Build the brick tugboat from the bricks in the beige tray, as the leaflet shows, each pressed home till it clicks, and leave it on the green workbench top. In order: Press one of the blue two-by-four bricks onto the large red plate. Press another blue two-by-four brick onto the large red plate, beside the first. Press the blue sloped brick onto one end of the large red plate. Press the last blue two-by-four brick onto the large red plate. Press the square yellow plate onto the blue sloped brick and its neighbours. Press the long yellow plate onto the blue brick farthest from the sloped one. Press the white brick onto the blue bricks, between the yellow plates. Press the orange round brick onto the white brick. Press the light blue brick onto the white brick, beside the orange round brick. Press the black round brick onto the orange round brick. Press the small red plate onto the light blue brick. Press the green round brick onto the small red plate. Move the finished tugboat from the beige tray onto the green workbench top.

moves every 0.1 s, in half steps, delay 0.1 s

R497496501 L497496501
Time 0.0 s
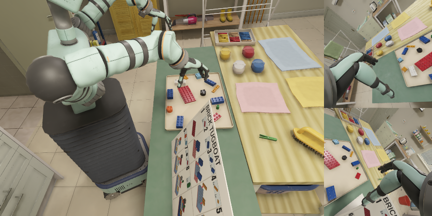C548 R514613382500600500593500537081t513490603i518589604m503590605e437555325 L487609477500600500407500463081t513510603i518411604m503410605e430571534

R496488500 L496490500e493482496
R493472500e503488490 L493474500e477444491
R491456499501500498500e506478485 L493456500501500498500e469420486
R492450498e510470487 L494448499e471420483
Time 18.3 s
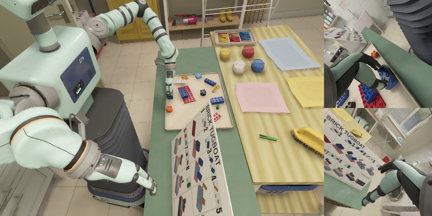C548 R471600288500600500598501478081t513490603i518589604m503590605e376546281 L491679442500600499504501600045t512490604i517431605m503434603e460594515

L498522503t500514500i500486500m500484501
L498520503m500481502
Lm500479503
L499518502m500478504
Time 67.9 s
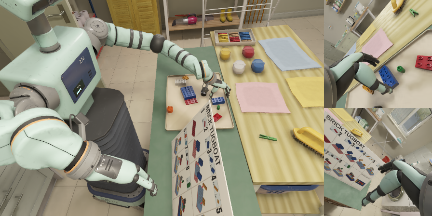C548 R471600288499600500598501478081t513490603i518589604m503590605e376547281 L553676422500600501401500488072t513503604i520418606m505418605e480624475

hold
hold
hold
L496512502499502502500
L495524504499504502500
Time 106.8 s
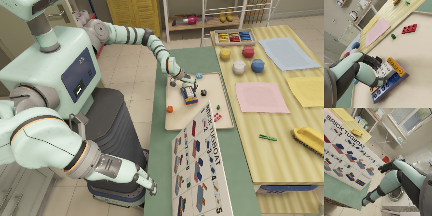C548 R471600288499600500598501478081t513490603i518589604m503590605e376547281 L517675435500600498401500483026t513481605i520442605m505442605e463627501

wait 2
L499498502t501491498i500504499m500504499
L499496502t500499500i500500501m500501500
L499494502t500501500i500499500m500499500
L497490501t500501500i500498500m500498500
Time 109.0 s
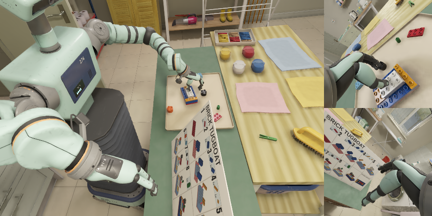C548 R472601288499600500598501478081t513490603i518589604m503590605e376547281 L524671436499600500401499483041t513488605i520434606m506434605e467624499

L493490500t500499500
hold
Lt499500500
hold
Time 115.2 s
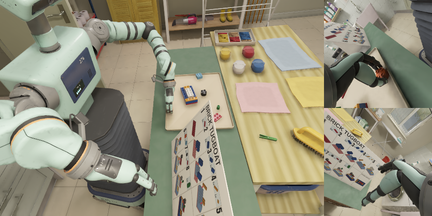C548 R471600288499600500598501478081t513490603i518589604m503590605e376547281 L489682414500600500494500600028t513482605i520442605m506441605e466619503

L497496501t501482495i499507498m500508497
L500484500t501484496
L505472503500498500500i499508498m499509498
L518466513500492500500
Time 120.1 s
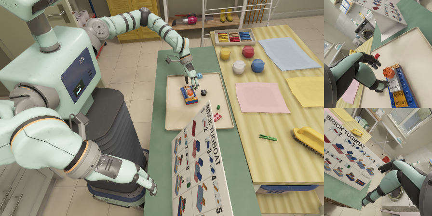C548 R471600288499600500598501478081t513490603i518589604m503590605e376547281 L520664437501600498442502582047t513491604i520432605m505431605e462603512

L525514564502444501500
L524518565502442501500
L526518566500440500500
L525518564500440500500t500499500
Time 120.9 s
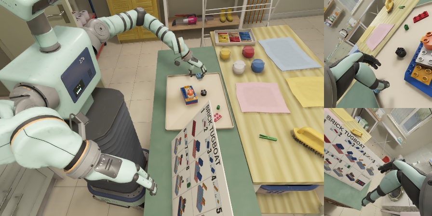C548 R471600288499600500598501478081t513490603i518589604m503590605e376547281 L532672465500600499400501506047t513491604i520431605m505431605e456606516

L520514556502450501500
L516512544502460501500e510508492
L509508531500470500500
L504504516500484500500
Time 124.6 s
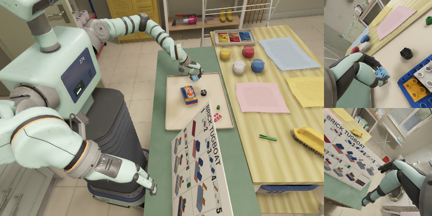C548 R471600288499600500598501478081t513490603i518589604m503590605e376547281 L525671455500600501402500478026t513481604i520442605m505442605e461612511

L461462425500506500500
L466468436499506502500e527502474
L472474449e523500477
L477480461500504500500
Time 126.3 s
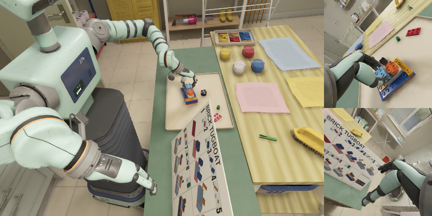C548 R471600288499600500598501478081t513490603i518589604m503590605e376547281 L517670438501600498401501484026t513481604i520442605m505442605e466616505

L498504499
L499504502
L499502502
L499502502
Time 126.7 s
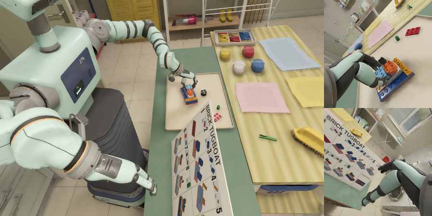C548 R471600288500600500598501478081t513490603i518589604m503590605e376547281 L517670438501600498401501484026t513481604i520442605m505442605e466617505

hold
hold
L499506502t502475492i499513496m500512496
L499510502t503469488i498516495m500515494
L499512502t503468488
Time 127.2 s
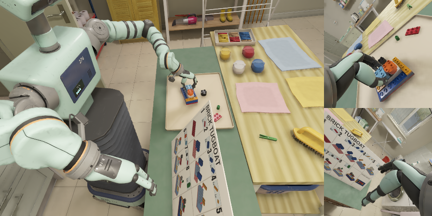C548 R471600288500600500598501478081t513490603i518589604m503590605e376547281 L517672438501600498401501484026t513481604i520443605m505443605e465618504

L499512502
L499516502
L499518502499500502500
L499516502
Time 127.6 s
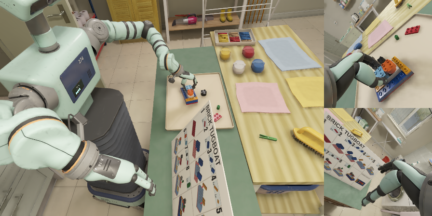C548 R471600288500600500598500478081t513490603i518589604m503590605e376547281 L517673438501600498401501484025t512481604i519443605m505443605e465618504

hold
hold
L499504502t502475492i499512497m499511497
L499498502t501491498i500504499m500504499
L499496502t500501500i500499500m500499500
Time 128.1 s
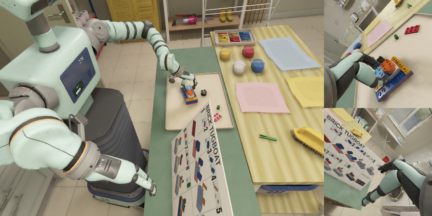C548 R471600288499600500598501478081t513490603i518589604m503590605e376547281 L517673438501600498401501484026t512482604i519443605m505443605e465618504

L497494501t500501500i500499500
L497486501t500501500i500498500m500498500
L499476502t500501500i500498500m500498500
L503460502500504500500t500505500i500495500m500495500
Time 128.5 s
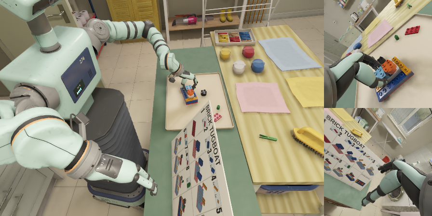C548 R472600288499600500598501478081t513490603i518589604m503590605e376547281 L517671438501600498401500484031t512484605i519440605m505440605e465617505

L512450500500512500500t500510499i500490500m500490500
L534464502502522501500t500508500i501492500
L557486506503530499500t500503500
L565502508501534498500
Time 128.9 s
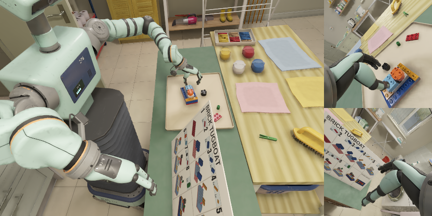C548 R471600288500600500598501478081t513490603i518589604m503590605e376547281 L525664438500600499400500499048t512492604i520431605m505431605e467612505

L563512507500536500500
L548530505500536500500
L533544503501534498500
L517546503501524498500
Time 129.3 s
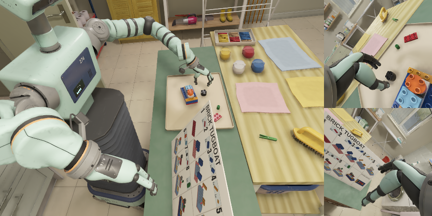C548 R472600288499600500598501478081t513490603i518589604m503590605e376547281 L536670440500600500403500526048t512491604i520431605m505431605e468614504

L503538502501514498500
L499522502
L497508501
L497502501
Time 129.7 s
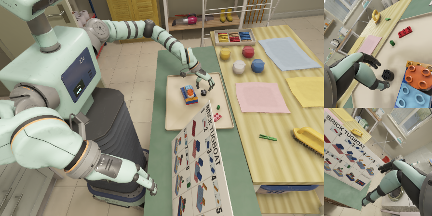C548 R471600288499600500598501478081t513490603i518589604m503590605e376547281 L537676440500600500405500532048t512491604i520431605m505431605e467617503

L498500499
hold
L497498501
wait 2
L498514499t500496500i500503500m500503500
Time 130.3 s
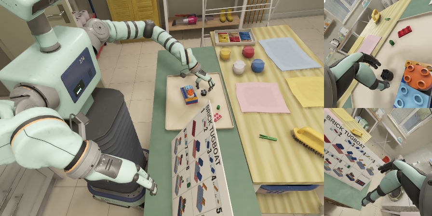C548 R471600288499600500598501478081t513490603i518589604m503590605e376547281 L537677440500600500405500532048t512491604i520431605m505431605e467617503

L498528499500498500500t501495500i500502500m500502500
L499526502t501488499i500505500m500505500
L499516502t500498500i500501500m500501500
L497506501t500502500
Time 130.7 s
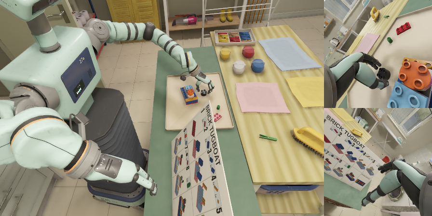C548 R471600288499600500598501478081t513490603i518589604m503590605e376547281 L537682440500600500405500531037t513484604i520435605m505434605e467620501

hold
hold
hold
Lt500495500i500505500m500505500
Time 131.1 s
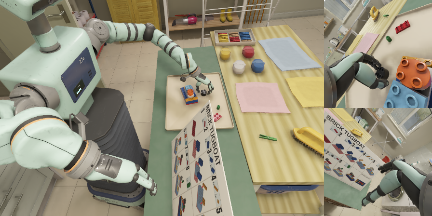C548 R471600288499600500598501478081t513490603i518589604m503590605e376547281 L537683440500600500405500531041t513487604i520434605m505433605e467620501

hold
Li500505500m500505500
Lt500496500i500505500m500505500
Lt500496500i500505500m500505500
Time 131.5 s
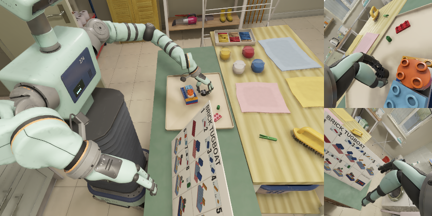C548 R471600288499600500598501478081t513490603i518589604m503590605e376547281 L537683440500600500405500531030t513482604i520440605m505439605e467620501

Lt500496500i500505500m500505500
Lt500501500i500500499m500505500
Lt500495499i499503499m500502499
Lt501487497i499506498m500503498
hold
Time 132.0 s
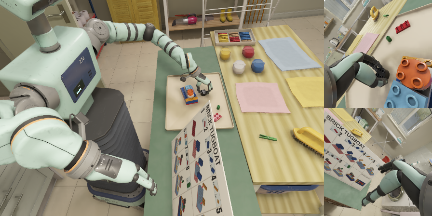C548 R471600288499600500598501478081t513490603i518589604m503590605e376547281 L537683440500600500405500531027t513482605i520442605m505443605e467620501

L497488501e504488500
L497472501m500505499
L498454499i499506499
L494438499
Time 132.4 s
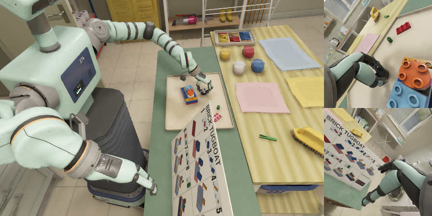C548 R471600288499600500598501478081t513490603i518589604m503590605e376546281 L537679440500600500405500531026t513481604i520442605m506442605e467617502

L477430491t501488497i499507499
L454430480499502502500
L436442474499504502500t501486497m499506498
L429458472t501484496i499509498m499507497
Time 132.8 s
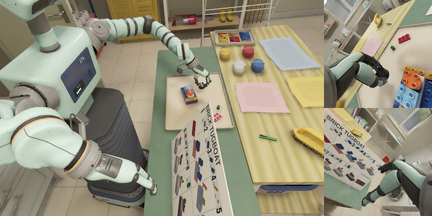C548 R471600288499600500598501478081t513490603i518589604m503590605e376546281 L530665437500600500405500532025t513480604i520442605m506442605e467610506

L436478474500502500500
L456500481
L474510489499502502500
L489508496
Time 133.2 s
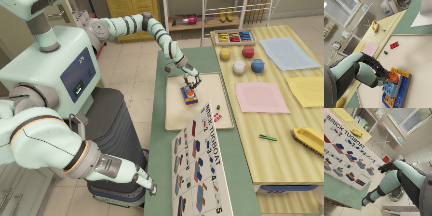C548 R471600288499600500598501478081t513490603i518589604m503590605e376546281 L518662431500600500406500534025t513480604i520442605m505443605e466610507

L496504500
L497502501
hold
hold
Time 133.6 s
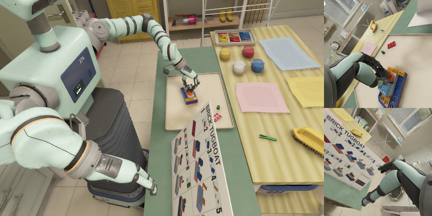C548 R471600288499600500598501478081t513490603i518589604m503590605e376546281 L518663431500600500406500534025t513480604i520442605m505443605e465610507

hold
hold
L500504500494498499500
L500512500487496499500
L499510502
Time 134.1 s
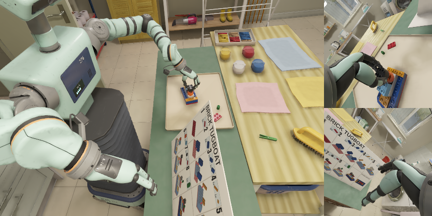C548 R471600288499600500598501478081t513490603i518589604m503590605e376546281 L518665431500600495405502533025t512480604i520442605m505443605e464612508

L501506503
L501504503498500499500
hold
hold
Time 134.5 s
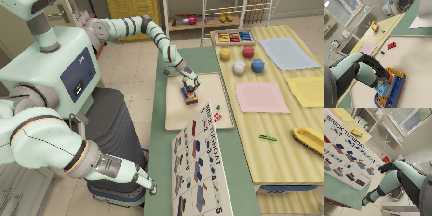C548 R471600288500600500598501478081t513490603i518589604m503590605e376546281 L518666431500600493405503532025t513480604i520443605m505443605e463612508

hold
L499504502t503476492i498513496m500510496
L499508502t503470489i498516495m500513495
L500512500t503470488
L498514499t503469488i498517495m500514495
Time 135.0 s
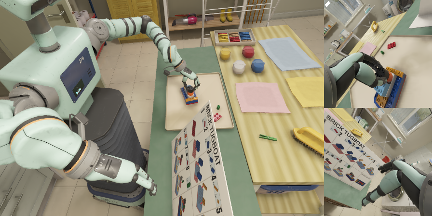C548 R471600288500600500598501478081t513490603i518589604m503590605e376546281 L518667431501600493405503532024t513480604i520443605m505444604e463613508

L500514500
L500518500
hold
L499512502
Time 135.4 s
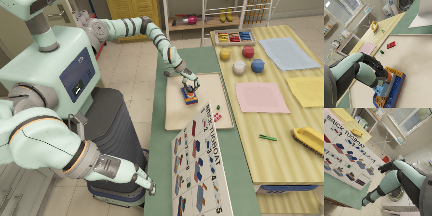C548 R471600288500600500598501478081t513490603i518589604m503590605e376546281 L518668431501600493405503532023t512480604i522444605m505444604e463614508

hold
hold
L499504502t502483496i498508498m500507498
L499496502t501500500i500501500m500501500
L500496500t500501500i500499500m500499500
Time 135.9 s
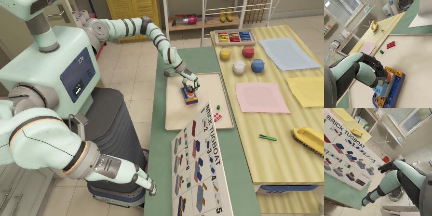C548 R471600288499600500598501478081t513490603i518589604m503590605e376546281 L518668431501600493405503532025t513481605i522444606m505443605e463614508

L498494499t500501500i500498500m500498500
L497486501t500500499i500498500m500497500
L497478501t500501500i500497500m500497500
L499468497t500507500i499492500m500492500
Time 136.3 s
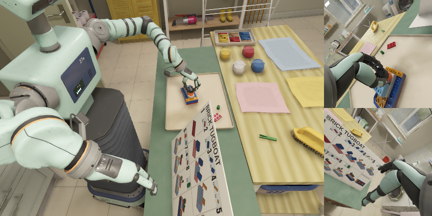C548 R471600288500600500598501478081t513490603i518589604m503590605e376546281 L518666431501600493405503532030t513483604i522441606m505440605e464613508

L505464491t500506500m500494500
L516474481t500503500i499495500
L521484473i499498500
L514492480t500499500
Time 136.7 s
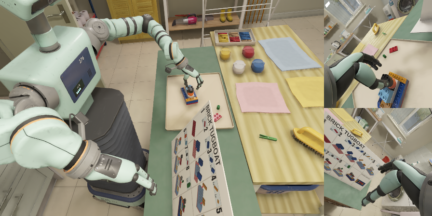C548 R471600288499600500598501478081t513490603i518589604m503590605e376546281 L522660427500600493405503532041t513488604i521434606m505435605e467611505

hold
hold
hold
hold
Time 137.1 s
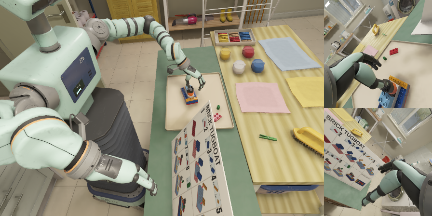C548 R471600288500600500598501478081t513490603i518589604m503590605e376546281 L522660426501600493405503532041t513488604i520434606m505435605e468612504

hold
Lt500502501i499497501m500503499
Lt500509501i497489501m499514491
Lt500517500i496482499m499525476
Lt500519498i495482497m500524464
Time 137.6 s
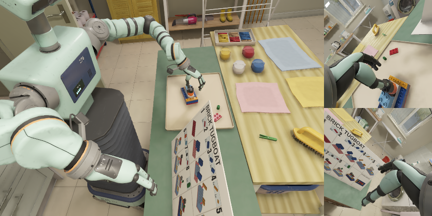C548 R471600288499600500598501478081t513490603i518589604m503590605e376546281 L522660426500600493405503532045t513493605i519427607m504444599e468612504

Lt500515498i495488497m501512470
Lm501504483
Lm501501493
hold
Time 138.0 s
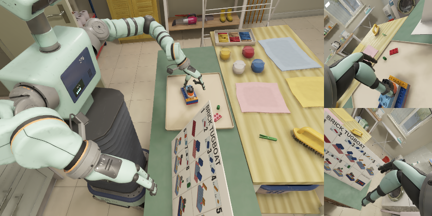C548 R471600288499600500598501478081t513490603i518589604m503590605e376546281 L522660426501600493405503532060t512510603i513411604m505463565e468612504

hold
L503484495500502500500t500492501i499508500
L510476487502508501500t501489498i500516492
L521496473503516499500t500486492i500517487
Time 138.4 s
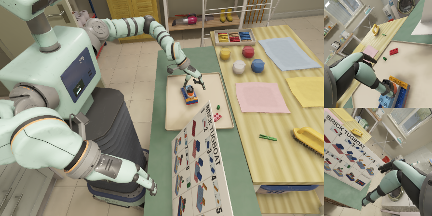C548 R471600288499600500598501478081t513490603i518589604m503590605e376546281 L523658425500600493406503534054t513506604i512417604m505463563e469611503

L533524457503524499500t500487487i501511488
L542540446503528499500t500491489i500503494
L546542441504532498500t500496494i500501499
L547544440504534498500t500499500i500501500
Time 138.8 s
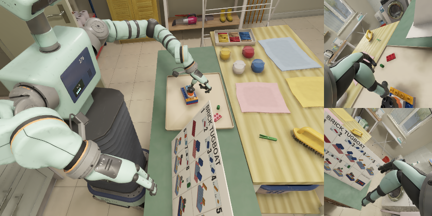C548 R471600288499600500598501478081t513490603i518589604m503590605e376546281 L531665415499600496414501551031t513491592i513432591m505463563e476616492

L547544440504534498500t500498501i501504499m500500498
L545542443502532497500t500499499i500499500m500500499
L541538447502528497500i500499500
L532530458502524497500m500500501
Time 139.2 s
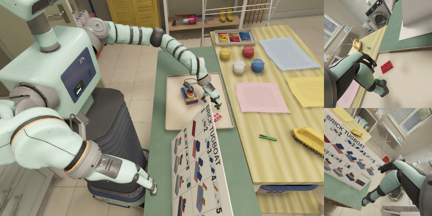C548 R471600288499600500598501478081t513490603i518589604m503590605e376546281 L542675402499600499429500571029t513489592i513433591m505463562e481620475

L524522468501518498500
L513514482501510498500
L503504495
L499500502
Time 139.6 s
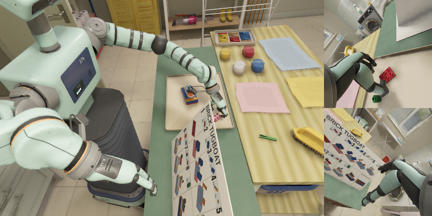C548 R472600288499600500598501478081t513490603i518589604m503590605e376546281 L546680396500600500438499578029t513490591i513432591m505463562e483622466

L498500503
hold
hold
hold
